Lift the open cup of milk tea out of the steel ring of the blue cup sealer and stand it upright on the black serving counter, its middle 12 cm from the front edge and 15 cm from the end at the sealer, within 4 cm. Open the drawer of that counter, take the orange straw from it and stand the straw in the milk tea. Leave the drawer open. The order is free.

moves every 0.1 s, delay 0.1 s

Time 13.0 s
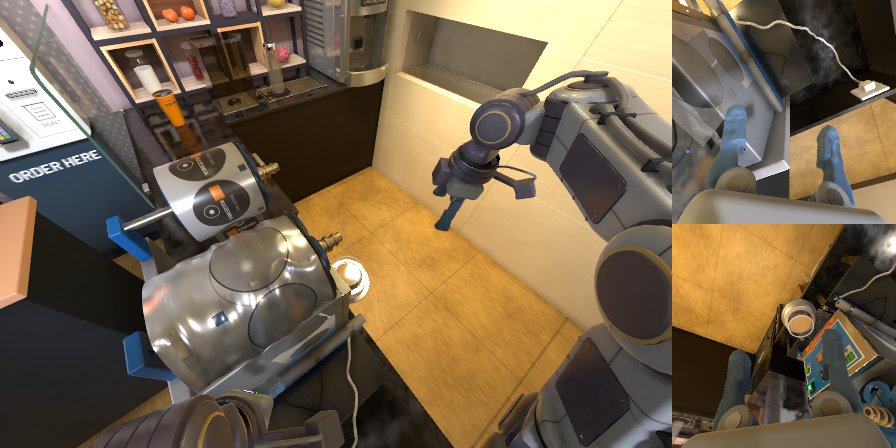C552 R551587326492600505478504402072e552531261 L478596245506600505484506401072e444536191

hold
R500498500 L500498500
R500493500e500493500 L500493500e500493500
R500485500e500485500 L500485500e500485500
R500477500e500477500 L500477500e500477500
R500469500e503473500 L500469500e502472499
R500467500e504471500 L500467500e502470498
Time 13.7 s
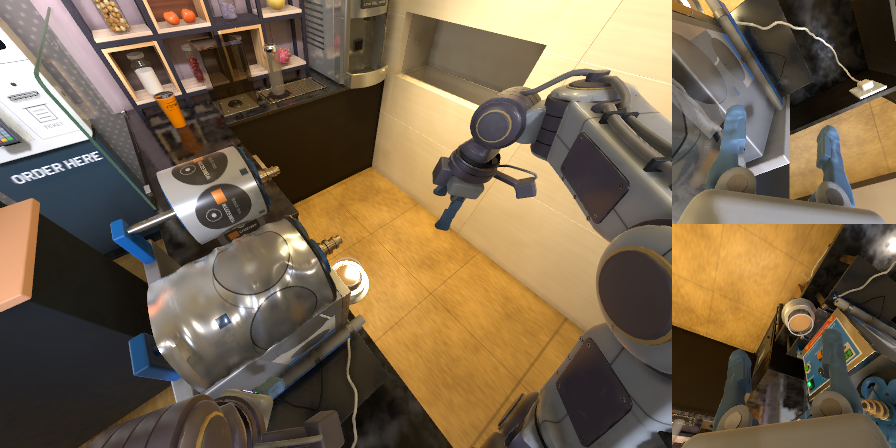C551 R552582326492600505479504402072e554527262 L480591246506600505484506401072e446531191

R500467500e503471500 L500467500e502470499
R500469500e502471500 L500469500e501471499
R500471500e501471500 L500471500e501471500
R500472500e500471500 L500472500e500471500
R500473500e499471500 L500473500e499471501
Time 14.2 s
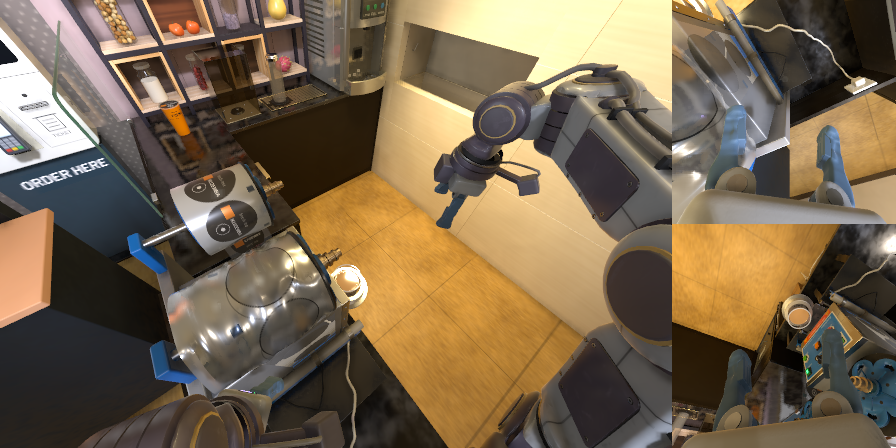C552 R548582324492600505479504402072e551529259 L476591243506600505484506401072e443533188

R500472500e499471500 L500472500e499471501
R500471500e500471500 L500471500e500471500
R500471500e500471500 L500471500e500471500
R500473500e499471500 L500473500e499472500
R500477500e496472501 L500477500e497473502
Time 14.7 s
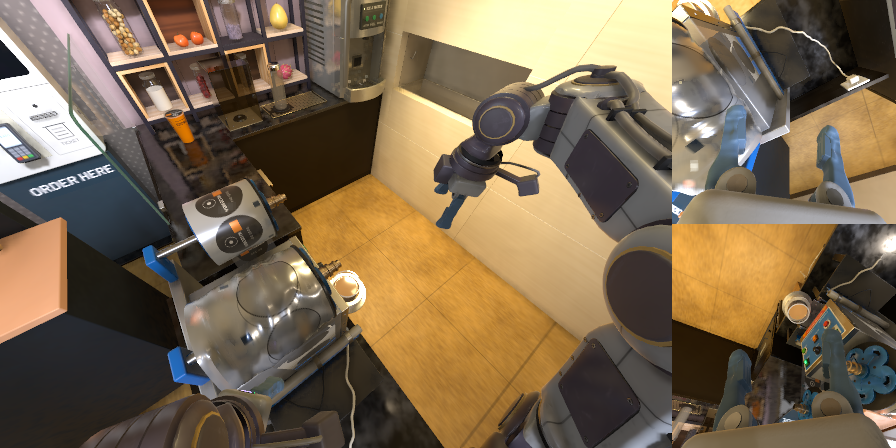C552 R551583324492600505480504402072e555529260 L480592243506600505485506401072e447533188

R500484500e495478501 L500484500e497479502
Le498488502
R500496500 L500496500
hold
hold
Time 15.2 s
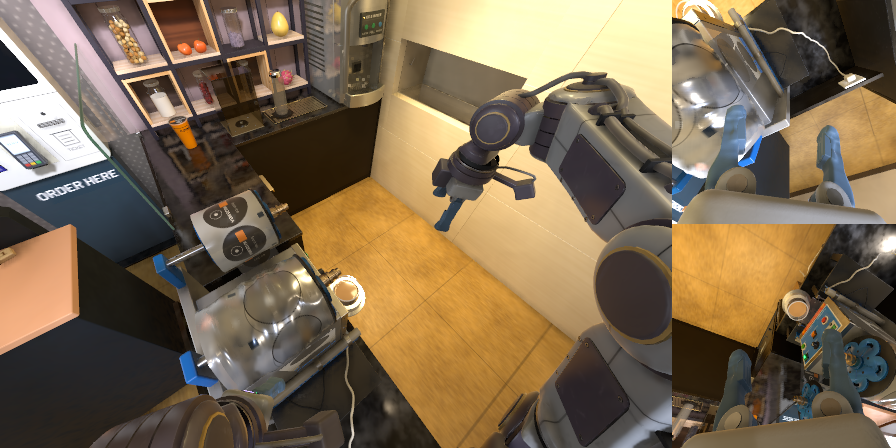C552 R549584327492600505479503402072e551528262 L477592246506600505485506401072e443532192

hold
hold
B500498502
B499491509
B498481520
B496470533
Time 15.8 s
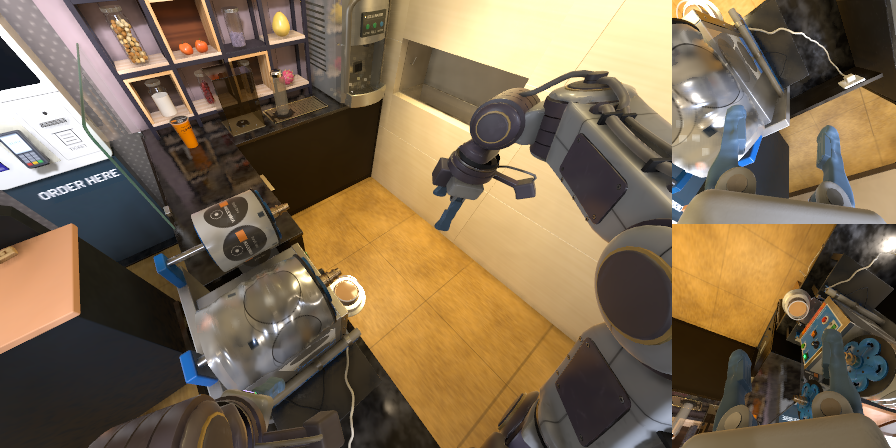C552 R549584328492600505479504402072e552528263 L478592246506600505485506401072e444532192

B496460543
B495451552
B495444560
B495438566
B495434570
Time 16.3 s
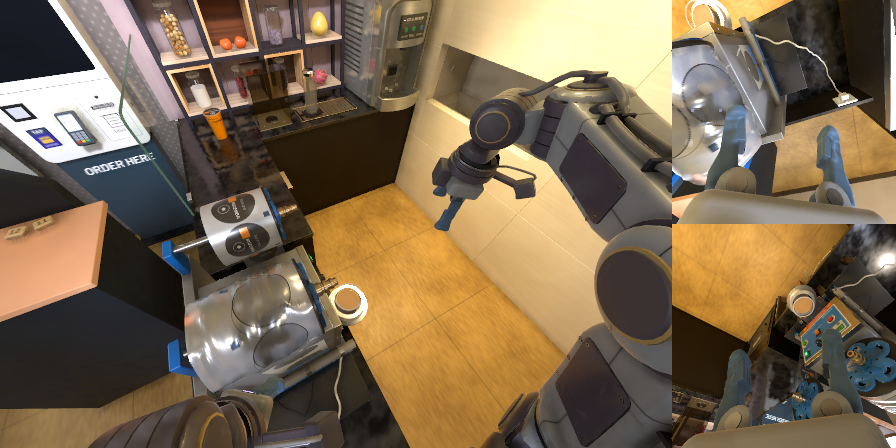C552 R552585326493600505480503402072e554530262 L481594245506600505486506401072e447534190

B495432573
B495432573
B495433571
B495436568
B496442563
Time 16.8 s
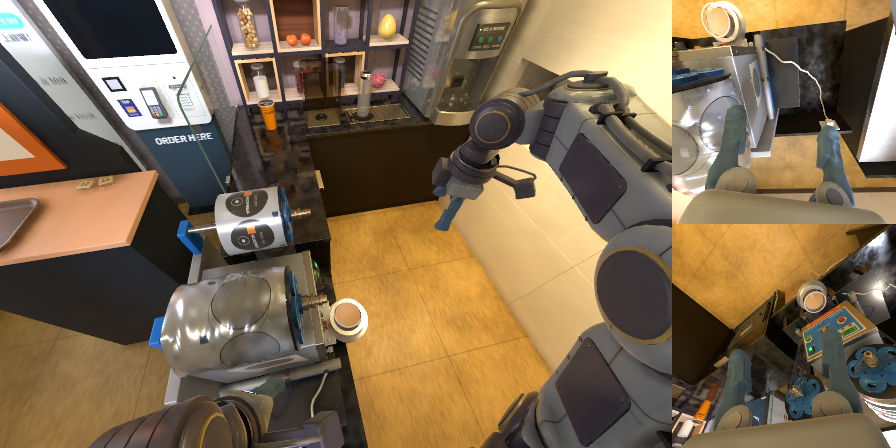C551 R550582331492600505485503401072e557527269 L483591246506600506491506401072e455531190

B496449556
B496457547
B496465537
B497475526
B498487514
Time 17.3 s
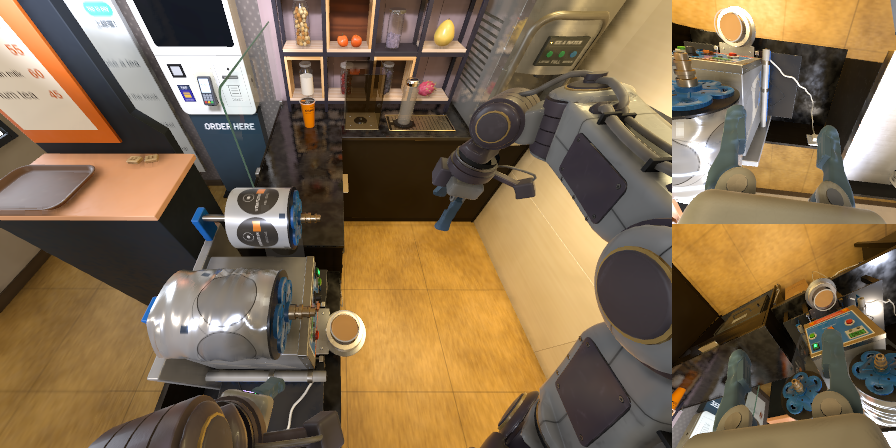C551 R554586328493600505480504402072e557531264 L483595247506600505486506401072e449535192

B500495505
B500496503
B500490505
B501483509
B501476512
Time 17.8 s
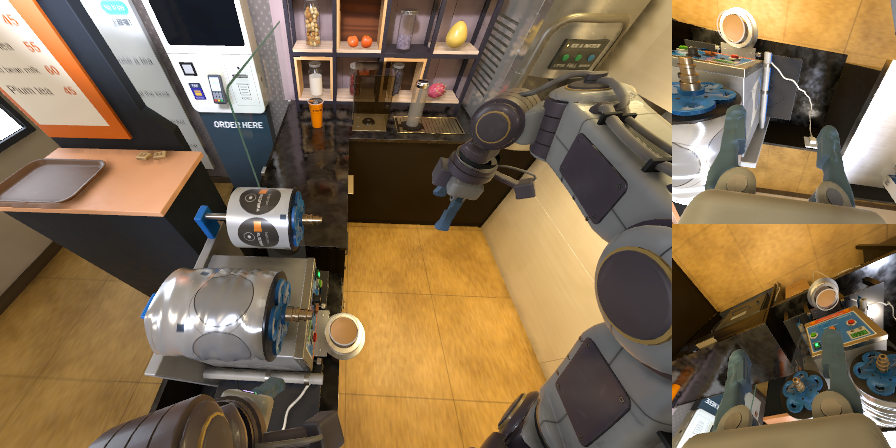C552 R553587323492600505480503402072e555531258 L482595242506600505485506401072e448536187

B502470515
B502464518
B502459521
B502454524
B503450526
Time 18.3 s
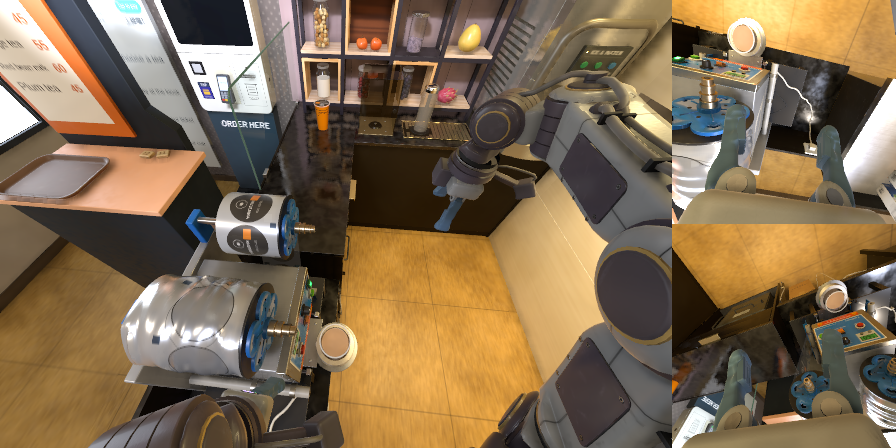C552 R552584325492600505480504402072e554529261 L481593244506600505486506401072e447533189

B504445529
B504441531
B504438532
B505435534
B505432535
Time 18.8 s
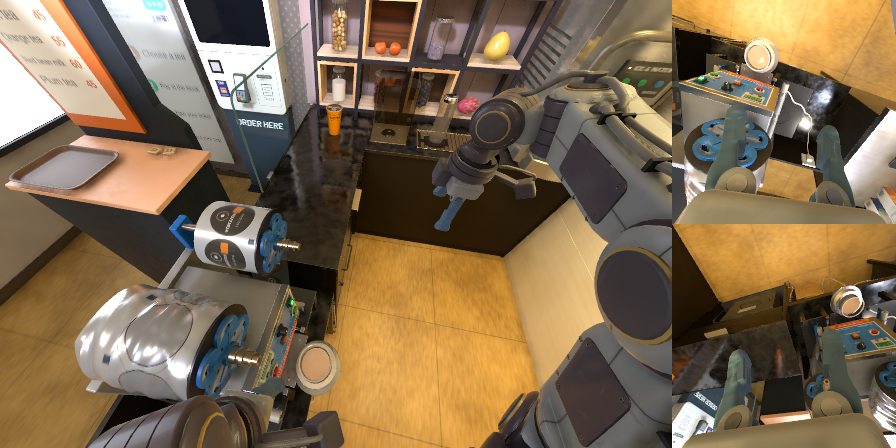C552 R552582326492600505480504402072e555527262 L481591244506600505486506401072e448531190

B505429537
B505427538
B506426538
B506426538
B506426539
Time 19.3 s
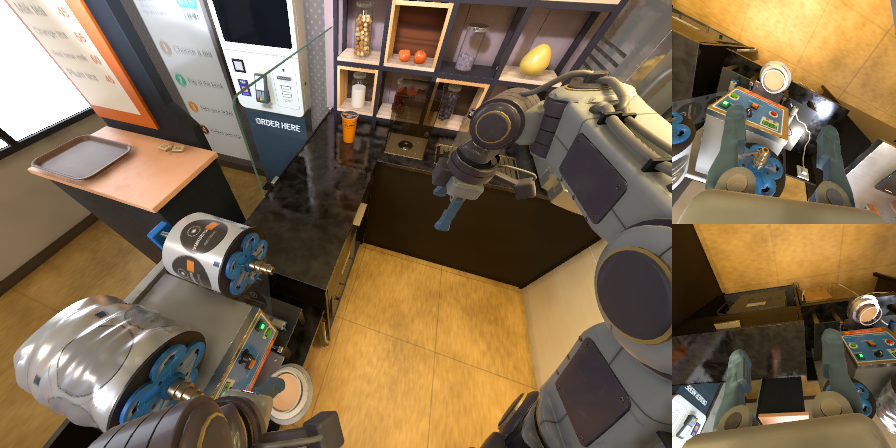C552 R550585329493600505480504402072e553530264 L479594247506600505486506401072e446534193

B505426539
B505427538
B505428537
B506430537
B505432536
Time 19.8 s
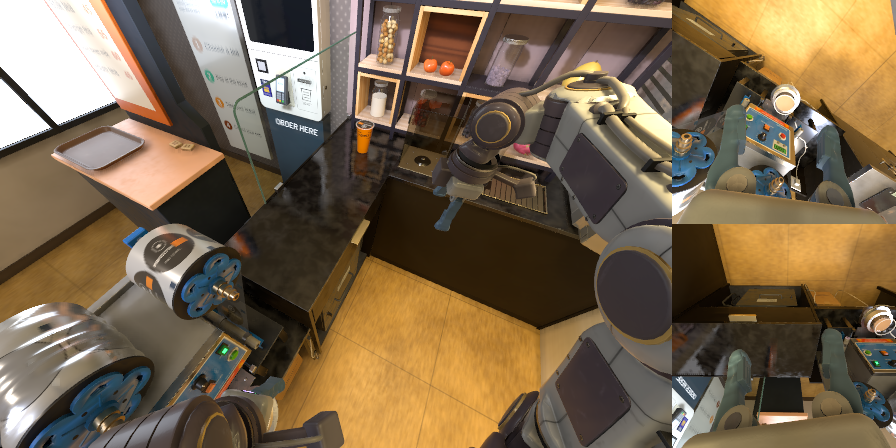C552 R551585329492600505481504402072e554530265 L481594247506600505486506401072e447534193

B505435534
B504438532
B504442530
B503446528
B503451525
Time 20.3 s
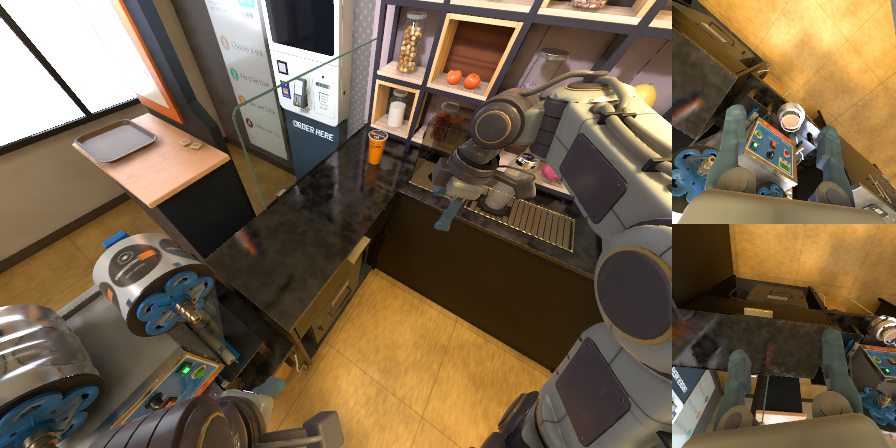C552 R550588323492600505480504402072e553533258 L480597241506600505486506401072e446537186

B503455523
B502461521
B502466518
B501472514
B501477511
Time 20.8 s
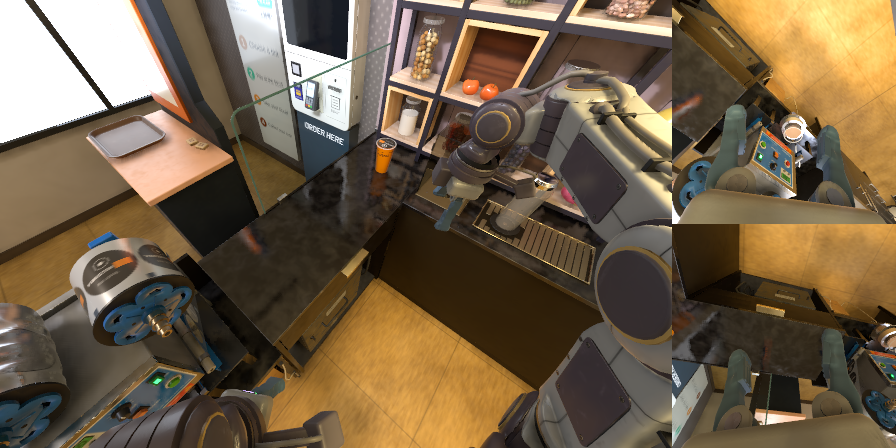C552 R550586327492600505479503402072e552531262 L479595246506600505485506401072e445535191

B501484509
B501490506
hold
hold
hold
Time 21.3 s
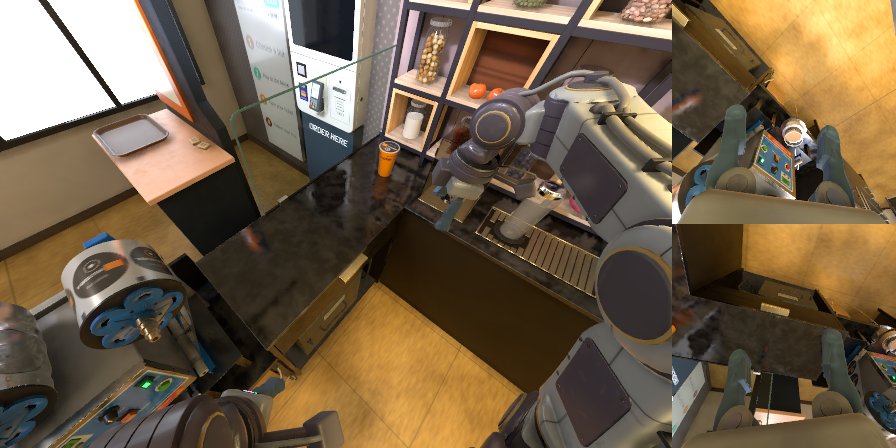C551 R551583327492600505480504402072e553528262 L480592245506600505485506401072e445532191

hold
hold
R498508505502499500463 L494506501501497500460
R497517510504497501500 L486513502502493501460
R494530518507495501500 L475524504503488502460
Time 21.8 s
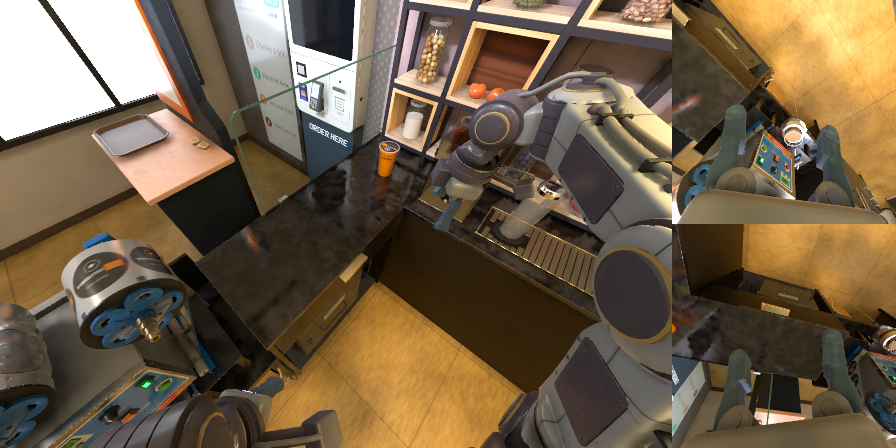C551 R550584327492600506480504402071e553528262 L479593246506600506487507401072e445532191

R491541524510493501500 L465533506504484502500
R489550530513491502500 L458540507505480503460
R488557533515490502500 L453545506506478503500
R487561534517490502500 L452547506506476503500
R487562534518490501500e473527527 L452547505507476502500
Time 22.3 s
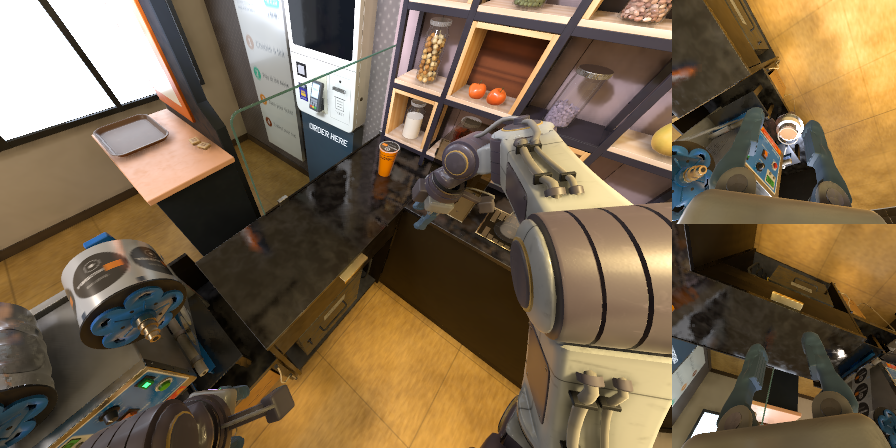C551 R546601338488598519490518402035e544533268 L464606248501599512510512401035e437537191

R487563533518489501500e476530528 L454545504507476502500
R487564531518489501500e479533530 L455544503508476502500
R487565529518489501500 L457543501508475502500
R487565528519489500500 L458542500509475501500
R486565526520489500500 L460541499509476501500
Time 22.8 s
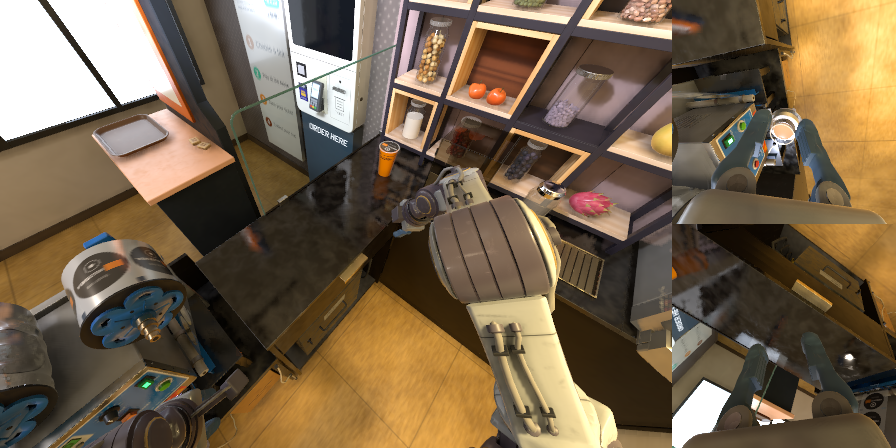C551 R541629352482590540505541409035e534547283 L445626250493597522543522413026e425548191

R486566523520489500500 L461540498510476500500
R485567520521489500500e488552527 L463539497510476500500
R486568517521489500500e489557525 L465538496510476500500
R485568512522488500500e489562521 L467537495510477499500
R485568508522489500500 L468535494511477499500
